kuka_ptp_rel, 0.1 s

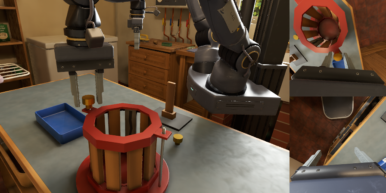R joints -27 31 4 90 -21 71 40, 444 -37 1022, 0 0 -100, 0 100 0, 110. L joints 23 41 -14 46 -7 82 -99, 527 540 991, 1 0 -100, 92 40 0, 38. Torso joints 496. Base. Camera 402 954 1180, 0 -92 -40, -100 -1 3

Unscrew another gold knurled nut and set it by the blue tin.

L: PTP_REL {A1 1.06, A2 0.03, A3 2.38, A4 -0.28, A5 -1.59, A6 0.40, A7 -12.29}
